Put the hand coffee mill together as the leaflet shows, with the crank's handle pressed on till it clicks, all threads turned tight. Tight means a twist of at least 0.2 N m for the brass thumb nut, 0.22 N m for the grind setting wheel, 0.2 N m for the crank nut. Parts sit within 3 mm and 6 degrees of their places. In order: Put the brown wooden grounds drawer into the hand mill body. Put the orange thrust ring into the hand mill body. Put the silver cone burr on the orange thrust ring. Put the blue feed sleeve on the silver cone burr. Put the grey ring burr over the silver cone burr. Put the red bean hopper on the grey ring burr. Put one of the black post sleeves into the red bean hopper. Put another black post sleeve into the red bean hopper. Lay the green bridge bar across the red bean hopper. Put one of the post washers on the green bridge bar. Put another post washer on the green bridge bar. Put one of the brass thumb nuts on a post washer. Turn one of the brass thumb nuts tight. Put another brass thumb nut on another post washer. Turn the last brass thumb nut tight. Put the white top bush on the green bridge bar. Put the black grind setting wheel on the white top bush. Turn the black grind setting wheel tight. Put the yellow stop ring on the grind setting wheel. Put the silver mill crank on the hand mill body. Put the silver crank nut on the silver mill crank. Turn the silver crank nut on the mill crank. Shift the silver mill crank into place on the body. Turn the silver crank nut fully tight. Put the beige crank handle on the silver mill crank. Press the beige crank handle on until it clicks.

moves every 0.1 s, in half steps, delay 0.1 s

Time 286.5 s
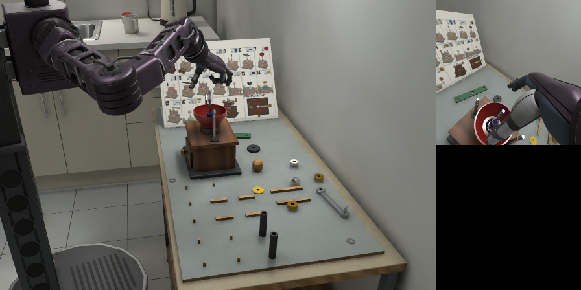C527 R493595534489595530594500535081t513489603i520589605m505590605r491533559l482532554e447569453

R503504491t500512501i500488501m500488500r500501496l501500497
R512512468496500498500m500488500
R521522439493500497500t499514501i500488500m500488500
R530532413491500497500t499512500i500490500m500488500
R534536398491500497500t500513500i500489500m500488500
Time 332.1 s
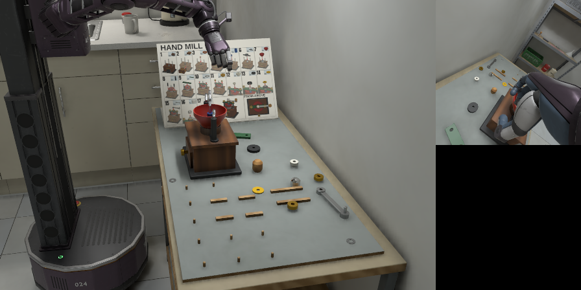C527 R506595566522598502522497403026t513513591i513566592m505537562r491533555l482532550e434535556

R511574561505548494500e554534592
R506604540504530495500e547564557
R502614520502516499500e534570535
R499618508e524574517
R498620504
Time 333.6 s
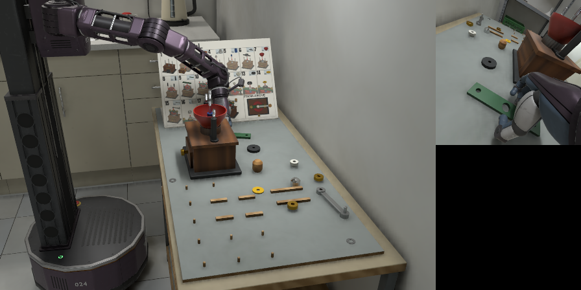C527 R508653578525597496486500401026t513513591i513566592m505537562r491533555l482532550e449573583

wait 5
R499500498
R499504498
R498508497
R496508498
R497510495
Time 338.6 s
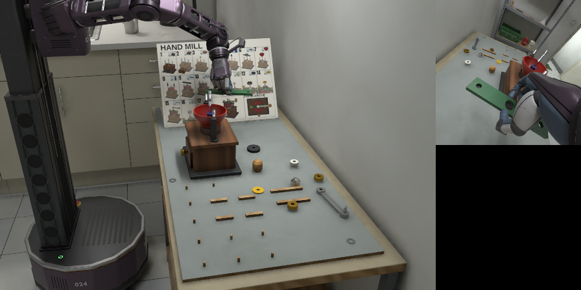C527 R508616577526597497486500401014t514520591i514556592m505538552r491535548l482535543e446547574

R491380484500478500500e461416471
R486406469500462500500e448434443
R481440455500446500500e441456419
R478474447500436500500e434482402
R477488446500432500500e430514385
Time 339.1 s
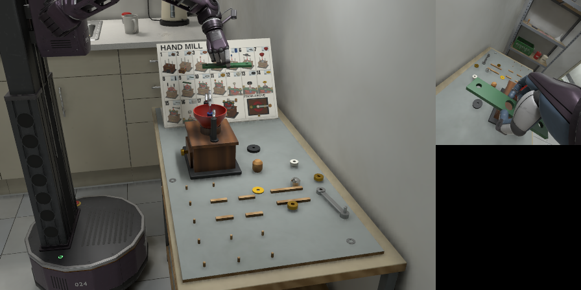C527 R506595569525597505520500402014t514520591i514556592m505538552r492535547l482535543e433529560

R476496448500430500500e425546379
R478496447500430500500e424568384
R478496447500432500500e422578398
R478494447500432500500e423582414
R478494447500432500500e427572434
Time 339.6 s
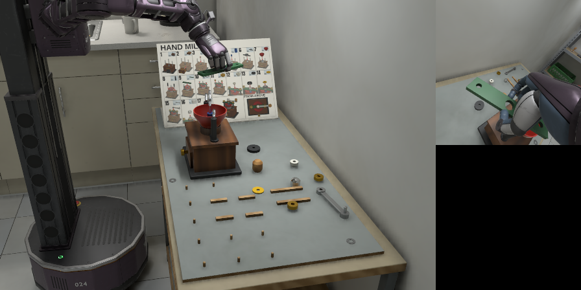C527 R501594557519597517566500425014t514520591i514556592m505538552r492535547l482535543e419540538

R480494446500430500500e434558451
R480494446499430498500e447540466
R478494447499430498500
R478494447500430500500
R481494448498430501500
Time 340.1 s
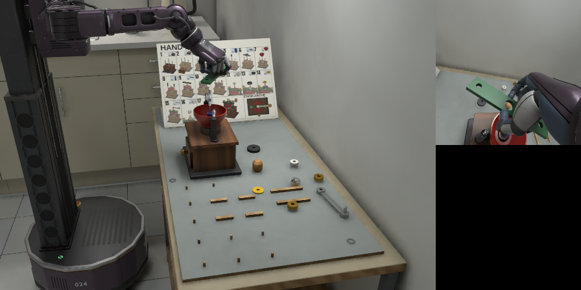C527 R496593544507597525596500473014t514520591i514556592m505538552r492535547l482535543e405552526

R482498454499434498500
R485508461499442498500
R487516475499460498500
R494522487499478498500
R496518498
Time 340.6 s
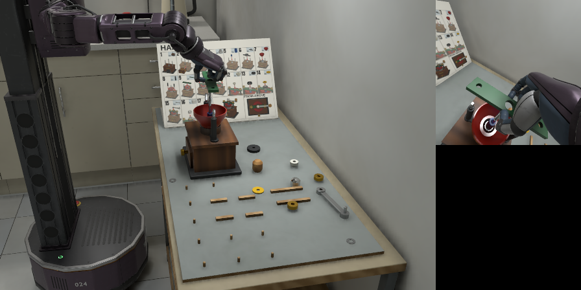C527 R493595534496597525599500517014t514520591i514556592m505538552r492535547l482535543e406555526

R498510504
R498500504
hold
hold
R497516507497500500500
R497534509496498498500
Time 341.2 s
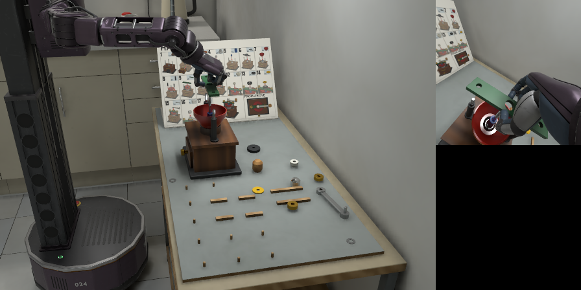C527 R493598533496597525598499518014t514520591i514556592m505538552r492535547l482535543e406556526

R497546507
R498538504
R497524502
R497508502
hold
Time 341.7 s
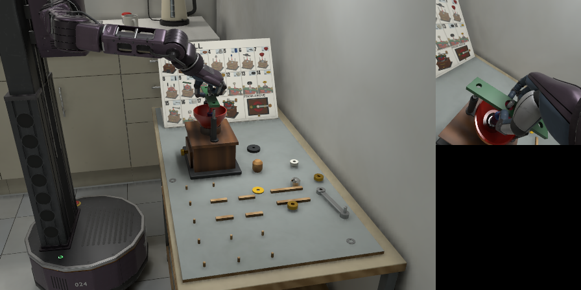C527 R493606534496597524598499519014t514520591i514556592m505538552r492535547l482535543e406558526

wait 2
R500498503
R500502503
R500506503
R500506503
R500508503
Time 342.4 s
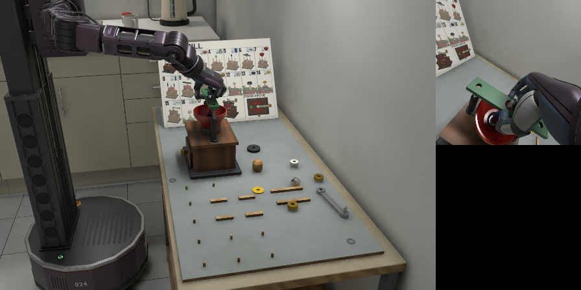C527 R493607534496597524598499519014t514520591i514556592m505538552r492535547l482535543e406559526

R498508504
R497508502
R497508502
R498508501
R500508503
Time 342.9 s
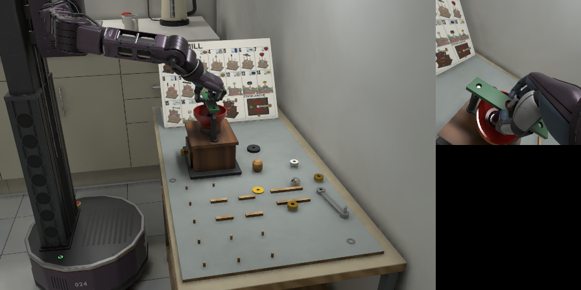C527 R493610534496597524598499519014t514520591i514556592m505538552r492535547l482535543e407559526

R498508504e504496502
R498508504
R497508502
R498508501
R498510501
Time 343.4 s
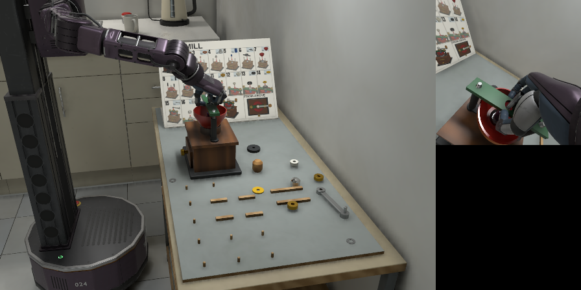C527 R493613534496597524598499519014t514520591i514556592m505538552r492535547l482535543e407559526

R500510503t499510496r500501499
R498506504
hold
hold
hold
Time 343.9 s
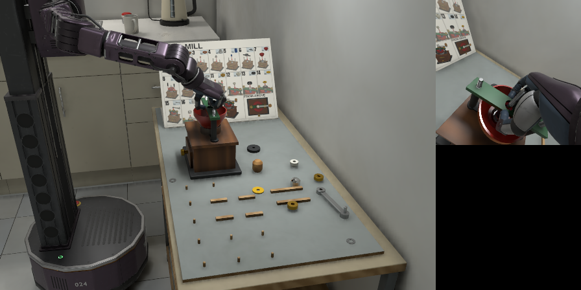C527 R493615534496597524598499519014t514520591i514556592m505538552r492536547l482535543e407560527

hold
hold
R498498504
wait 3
R500500503t500505498i501494497
Rt501500500i500499500
Rt500498500i500502500
Rt499495500i499504500
Rt499494500i499507499m500499502r500500501l500500501
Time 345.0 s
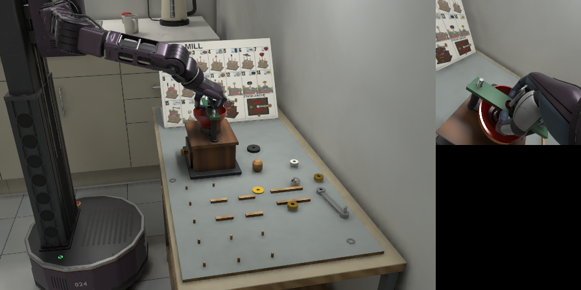C527 R493615534497597524598499519016t514519591i514558593m505538552r492536547l482535543e407560527

Rt499496499m500499505r500498505l500499503
Rt500500499i500503499r500499504
Rm500500504l500499504
Ri500499500m500500503r500500502l500499503
Rm500500504l501499503
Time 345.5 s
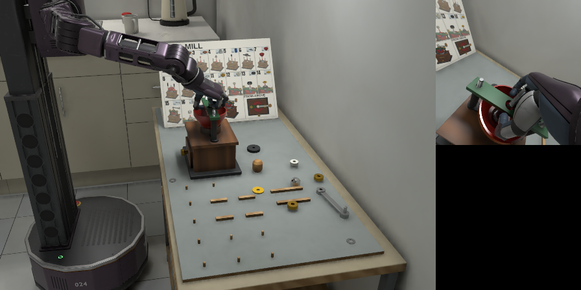C527 R493615534496597524598499519022t513515590i514564591m505537557r492535551l482533547e407560527

Rm500500504r500500502
Rm500500505r500500502
Rm500500505l500500501
R498494504m500500504r500500502
R498470504m500500501
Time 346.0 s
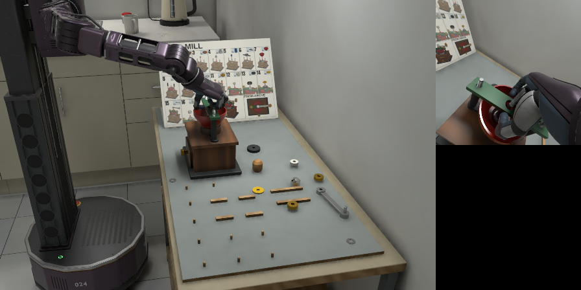C527 R493615535496597524598499519021t513516590i514563592m505537564r492534554l482532550e407560527

R498442501i500499500m500500498
R493410497498504501500t501503500i501496499m500500497
R485404489497510502500t501507499i501493498r500500498l500500498
R460444464490528502500t501511497i502490496m500500497l501500498
R434502441483548504500t500499501i500502501m500500499r500500501l500500501
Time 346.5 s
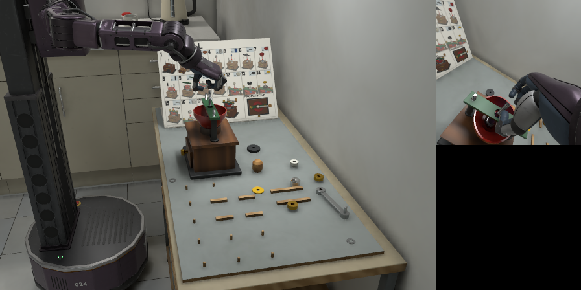C527 R491599533497597523599500515014t514520590i514558590m505537563r492534554l482533549e405557525

R417542423479560505500t500496501i499505502l500500501
R416552422479562505500m500500501
R421560426479560505500
R432572433481554504500
R447590449485542503500e460528499
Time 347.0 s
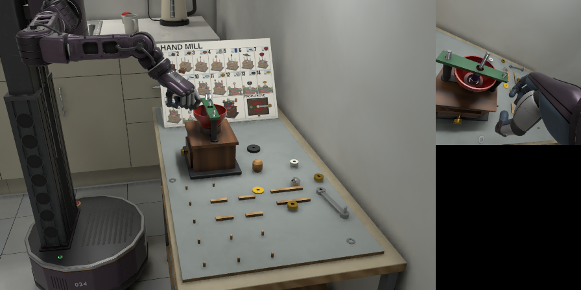C527 R473610514501600507595502468018t514518590i514561591m505537562r492534556l482533550e385565520

R463606465490528502500e483516500
R480618482494516502500e512498499
R490624490496508501500e534486500
R497624500
R500618503
